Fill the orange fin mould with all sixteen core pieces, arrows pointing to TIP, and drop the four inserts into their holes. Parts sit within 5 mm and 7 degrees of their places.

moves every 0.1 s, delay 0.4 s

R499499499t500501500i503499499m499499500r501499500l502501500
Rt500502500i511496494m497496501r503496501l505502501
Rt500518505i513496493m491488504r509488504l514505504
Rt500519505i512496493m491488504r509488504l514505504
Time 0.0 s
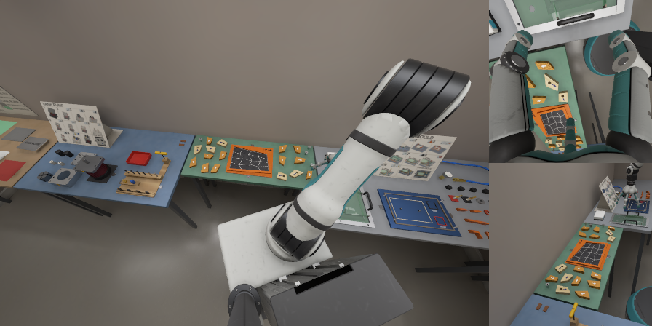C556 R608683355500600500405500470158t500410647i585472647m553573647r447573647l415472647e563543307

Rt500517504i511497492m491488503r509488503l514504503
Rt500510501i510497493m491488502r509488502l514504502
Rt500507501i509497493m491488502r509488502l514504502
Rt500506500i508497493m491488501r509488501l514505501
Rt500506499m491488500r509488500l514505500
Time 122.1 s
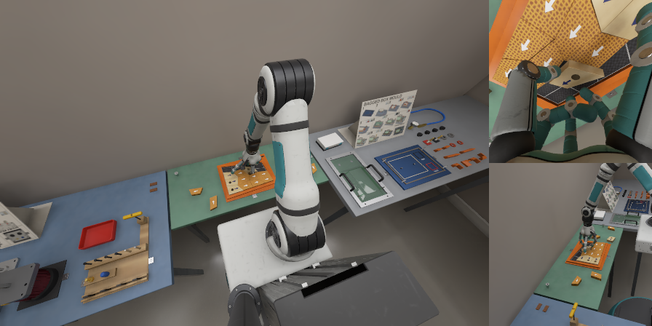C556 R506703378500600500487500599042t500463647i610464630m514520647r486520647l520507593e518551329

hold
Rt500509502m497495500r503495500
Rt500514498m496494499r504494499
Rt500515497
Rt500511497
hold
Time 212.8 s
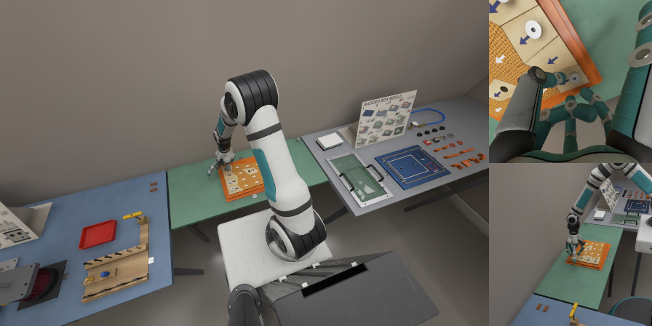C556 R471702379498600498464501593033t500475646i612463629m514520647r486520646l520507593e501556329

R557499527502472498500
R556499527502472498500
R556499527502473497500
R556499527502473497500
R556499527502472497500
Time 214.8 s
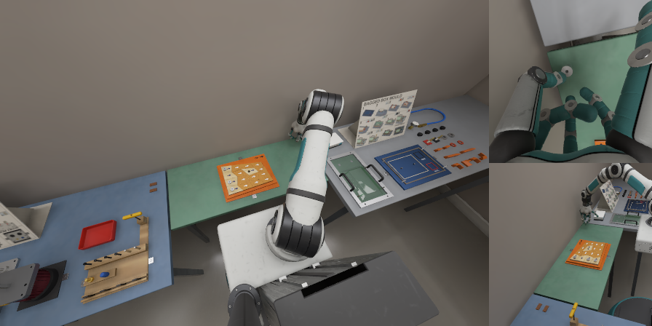C556 R585703437508599510428513432033t500475646i612463629m514520647r486520646l520507593e555583350

hold
hold
hold
R498498499
hold
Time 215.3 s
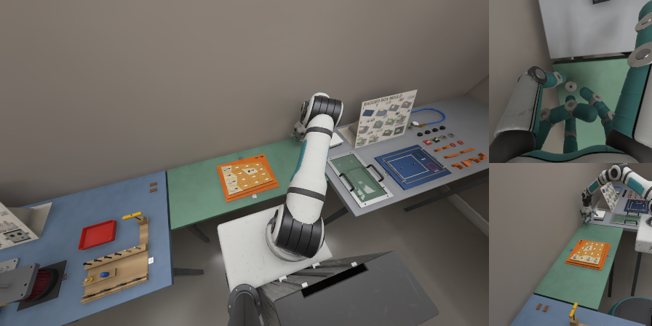C556 R589706439509599510433514427033t500475646i612463629m514520647r486520646l520507593e557587351

hold
R499499498
hold
R499499499
R498504499
R497509498
R498512498
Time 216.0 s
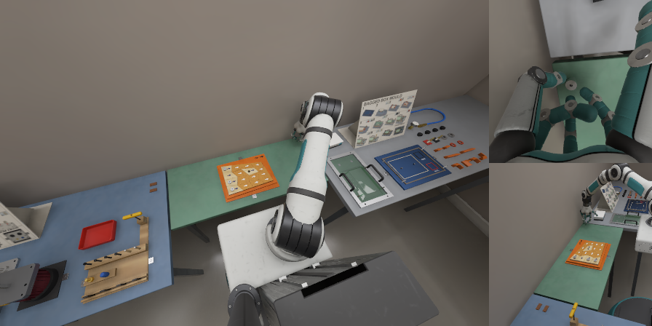C556 R589705438509599510433514427033t500475646i612463629m514520647r486520646l520507593e557587351

R499512499
R500507499
hold
hold
hold
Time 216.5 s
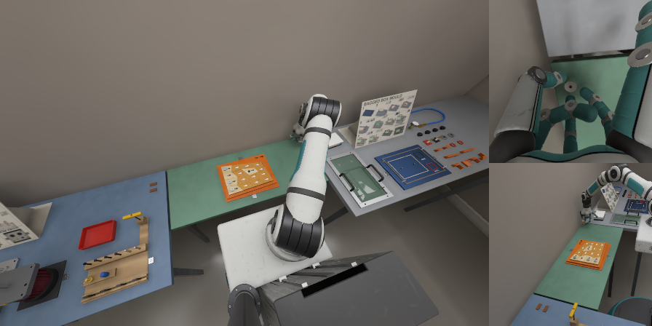C556 R588709438509599510433514427033t500475646i612463629m514520647r486520646l520507593e557589352

Rt500508500m496495500r504495500
hold
Rm496495500r504495500
Rm497496499r503496500
Rt500501500
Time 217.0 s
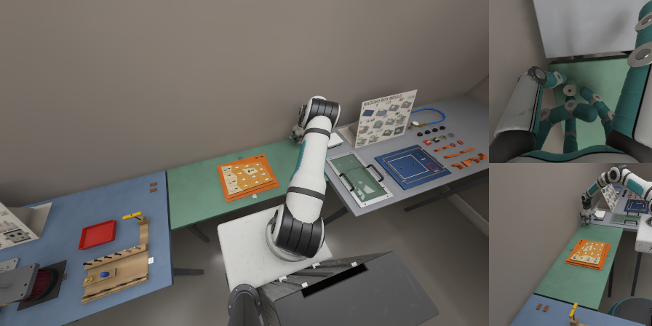C556 R588711438509599510433514427033t500476646i612463629m514520647r486520647l520507593e557590352

Rt500502500r502497500
Rt500503500m498497499r502496499
Rt500504499m498496499r502496498
Rt500505498m497495498r503495497
Rt500506497
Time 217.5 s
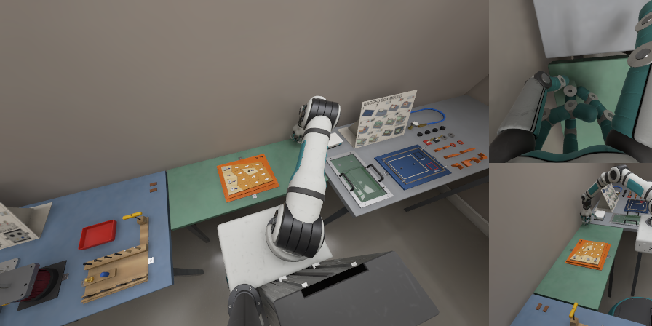C556 R588711438509599510433514427019t500482647i612463629m510514647r490514647l520507593e557590352

Rt500506496m497495497r502497497
hold
R499498499
R499492499
R499485498
R494477494500502500500
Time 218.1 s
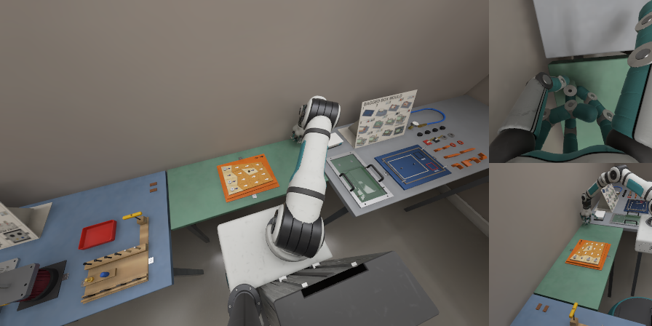C556 R588711438509599510433514427017t500483647i612463629m510513647r490513647l520507593e557590352

R486472488500504500500
R472477480500507500500
R461487471500511501500
R455494465499513501500
R452497463499514501500
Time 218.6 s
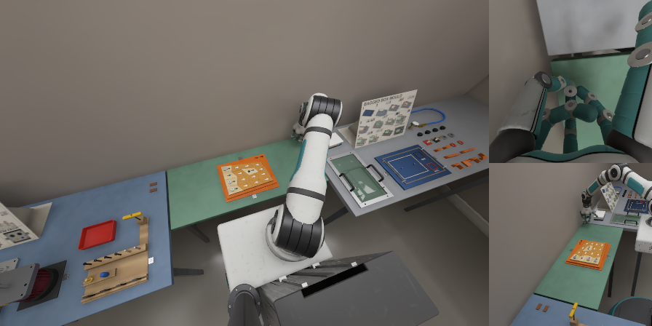C556 R586704437510599510431514429017t500484646i612463629m510513647r490514646l520507593e555581349

R451499463499514501500
R451500463499514500500
R451499463499514500500
R451499463499514501500
R452499463500515501500
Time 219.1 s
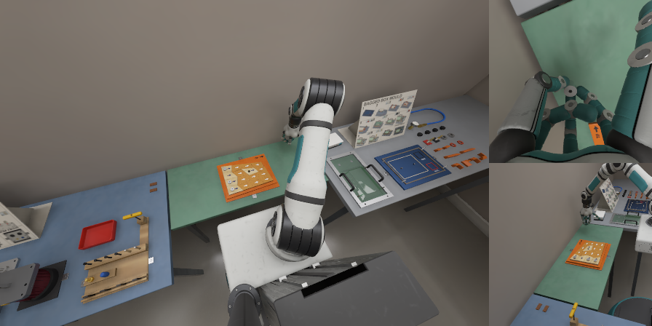C556 R567699422510599508419513443017t500484646i612463629m510513647r490514646l520507593e546567344

R452500463500515500500
R452499462499514500500
R452499463499514501500
R453500464500514501500
R454502465500514500500
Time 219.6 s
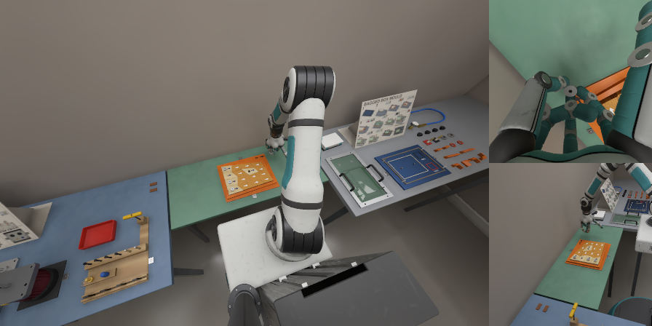C556 R540699402512599505406513467017t500484646i612463629m510513647r490514646l520507593e532557337

R460503469499512500500
R468505475499510500500
R479506483500507500500
R488506489500504501500
R495504495
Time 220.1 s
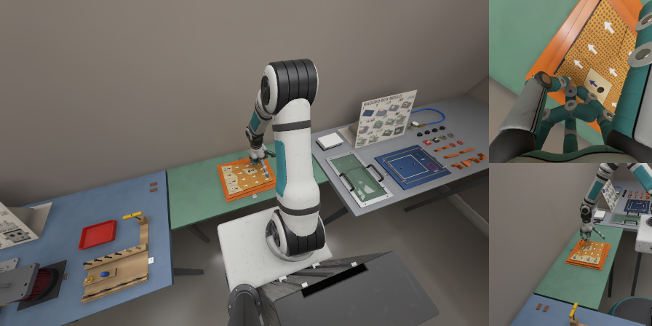C556 R514700383513599501401513493017t500484646i612463629m510513647r490514646l520507593e518551329

hold
hold
hold
hold
hold
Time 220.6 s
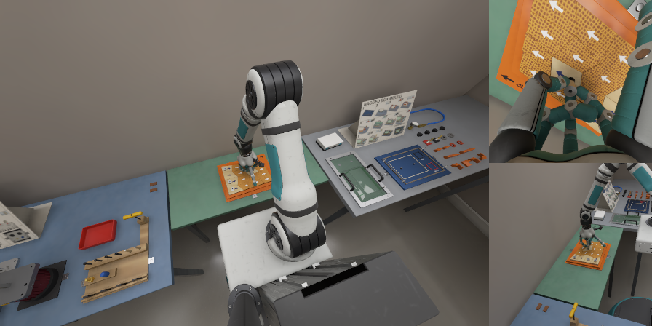C556 R503703374514599500401514504017t500484646i612463629m510513647r490514646l520507593e512551328

R502499500
R503500500
hold
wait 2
R502502499498501502500
R502505499496501504500
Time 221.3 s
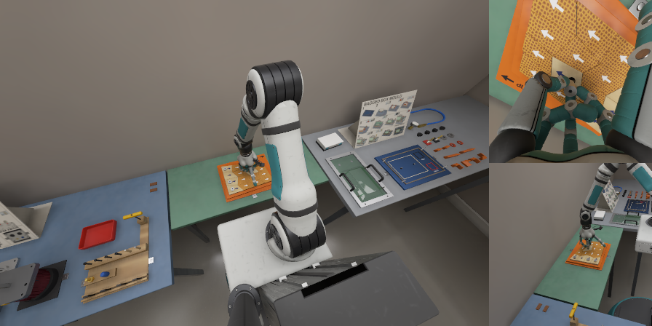C556 R503703374513599499401513504017t500484646i612463629m510513647r490514646l520507593e512552328

R502506500
R501505500
R501505500
R501504501
R501502501
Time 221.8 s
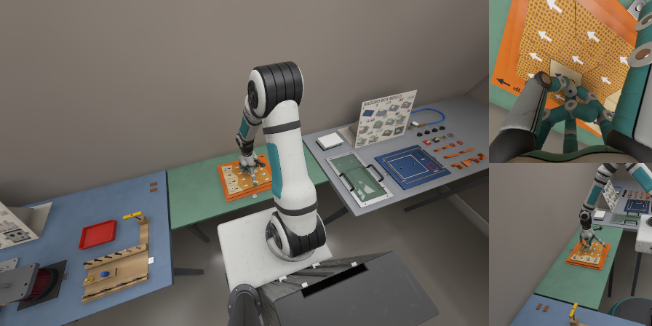C556 R503705374510599496401510504017t500484646i612463629m510513647r490514646l520507593e513553330

hold
hold
Rt500492500m504505500r496505500
Rt500492499
Rt500492498
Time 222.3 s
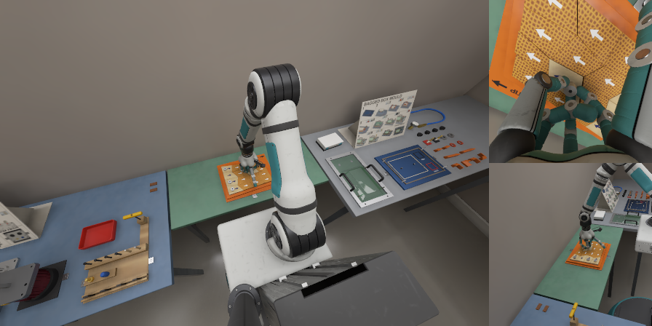C556 R503707375510599496401510504017t500484646i612463629m510513647r490514646l520507593e512555332

Rt500495500m503505500r497504500
Rt500499501m502503500
hold
Rt500501501r500500501
hold
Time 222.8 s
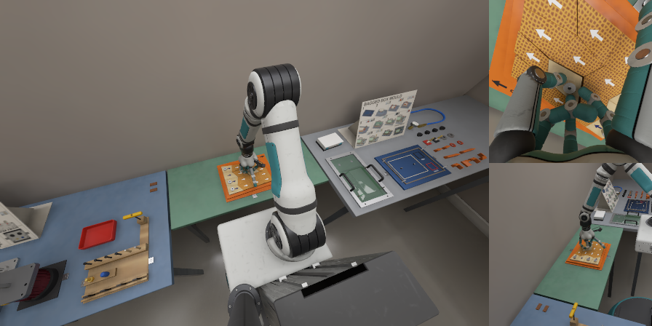C556 R503707375510599496401510504030t500476645i612463629m513518647r487518646l520507593e512555332

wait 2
R501485499t500490501i471509517m506508500r493509500l490496523
R502468499t500487500i427524518m508511500r490514499l449483552
R509445500t500485500i439520515m509512500r490513500l444482548
R519433500500501501500t500488500i460513502m508511500r492511500l451484529
R534446500500502502500t500489500i490503497m507510500r494509500l468490508
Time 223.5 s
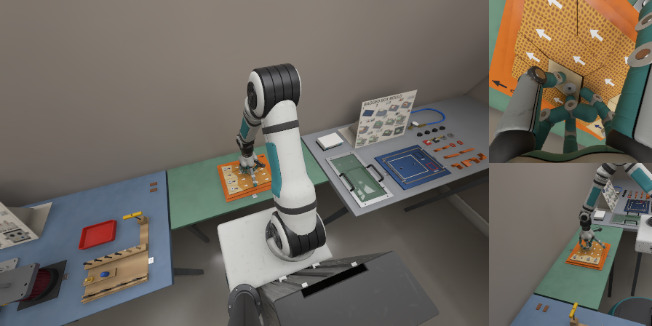C556 R504706374510599496401510504034t500475646i611464630m515520647r486520647l520507594e513553330

R548470501500502502500t500489500i501500498m507510500r494509500l480493502
R556488504501503501500t500489500i507498499m507510500r494509500l484495501
R560496503501504501500t500489500i510497500m507510500r493509500l487496500
R562499502501503502500t500489500i511496500m507510500r493510500l488496500
R562499502501503502500t500489500i511496500m507510500r493510500l488496500
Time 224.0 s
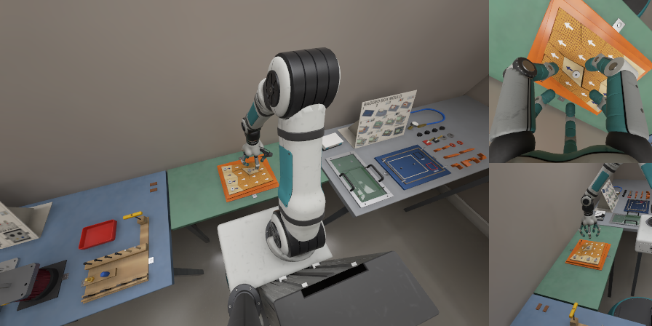C556 R514680375508600497400508506076t500454647i546485647m527537647r473537647l460487646e524539313

R561499502501503501500t500489500i511496500m507509500r493510500l488496500
R560500502501504501500t500489500i511496500m507509500r493509500l489496500
R560500503501504501500t500489500i511497500m507509500r493509500l489497500
R559500503502503501500t500487500i511497500m507509500r493509500l489497500
R551499502502502501500i511497499m507509499r493509499l489497499
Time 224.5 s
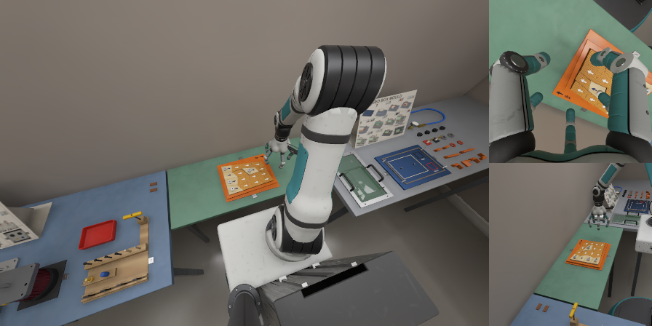C556 R543678377504600498401504511107t500438647i558481647m536550647r464550647l442481647e535538312

R541499500501502500500t500492500i511496499m507509499r493509499l489496499
R527499500500502500500t500492500i511496499m506509499r494509499l490496499
R516500500r496506500
R507500500t500495499i503499500l497499500
hold
